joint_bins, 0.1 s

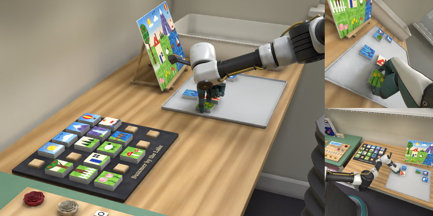R joints -11 59 64 28 -76 112, 194 -752 19, 1 0 -100, -55 -84 0, 28, tips 15 17 124, 15 76 125, 7 43 70, -10 40 63, -21 39 57. Torso joints 399. Base. Camera 580 688 686, -15 -90 -42, -99 15 3

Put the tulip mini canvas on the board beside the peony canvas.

122 133 133 133 127 131 35 127 126 128 128 130 129 128 128 128 128 128 128 128 127 127 128 128 128 128
